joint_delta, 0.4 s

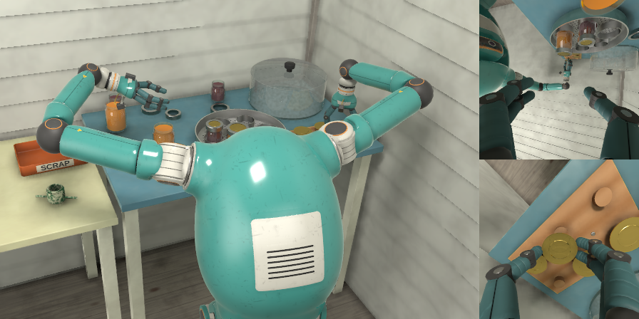R joints 118 101 -94 101 104 -81 -37, 479 -437 62, 1 0 -100, 49 87 1, 50, tips 0 -34 145, 12 33 147, -12 33 147. L joints 78 95 -39 97 -16 74 15, 464 213 248, -10 -93 -35, 99 -10 -1, 77, tips 0 48 146, 12 -47 147, -12 -46 146. Torso joints 373. Base. Camera -1109 402 1058, 80 -23 -55, -25 -97 5

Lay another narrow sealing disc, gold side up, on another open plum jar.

R550490559371518366556497t500501500i500498500m500499500 L500500500500500500500501t500500499i500500500m500500500 B500500500
